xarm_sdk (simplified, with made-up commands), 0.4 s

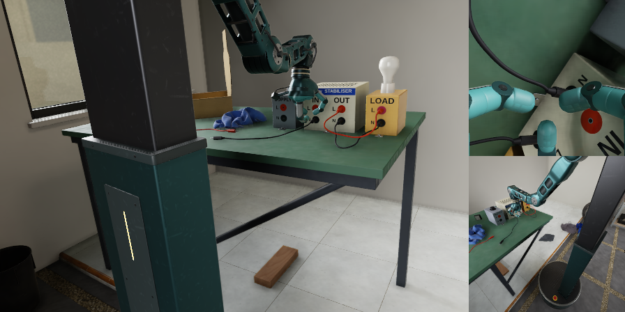R 603 76 67, 48 6 -88, 87 10 48, 26, tips 0 -21 137, 19 11 137, -18 11 137. Base. Camera -435 -523 305, 70 65 -30, 66 -74 -8
arm.set_servo_cartesian([603.1, 75.9, 66.6, 151.4, -0.1, 96.6])
arm.set_gripper_position(151)
arm.move_thumb(0.0, -21.4, 136.5)
arm.move_index(18.6, 10.7, 136.9)
arm.move_middle(-18.4, 10.6, 136.6)
base.move(0.0, 0.0, 0.0)

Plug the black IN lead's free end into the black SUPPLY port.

arm.set_servo_cartesian([603.8, 113.4, 71.1, 151.2, 2.8, 107.0])
arm.set_gripper_position(149)
arm.move_thumb(0.0, -21.8, 136.9)
arm.move_index(18.9, 11.2, 136.4)
arm.move_middle(-18.5, 10.9, 136.7)
base.move(0.1, 0.0, 0.0)
